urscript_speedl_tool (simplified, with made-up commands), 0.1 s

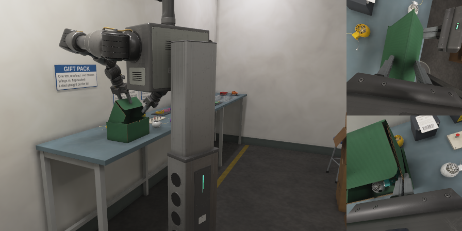R -195 300 1664, -59 74 32, 49 2 87, 3. L -294 227 1587, 28 90 33, 88 -10 -47, 54. Base. Camera 457, 0 20 98, 100 0 0

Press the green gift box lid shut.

right: speedl(in_tool([0.000, 0.000, 0.000, 0.00, 0.00, 0.00]), a=5)
right: rq_move(245)
left: speedl(in_tool([0.000, 0.000, 0.000, 0.00, 0.00, 0.00]), a=5)
left: rq_move(132)
set_base([0.000, 0.000, 0.00])
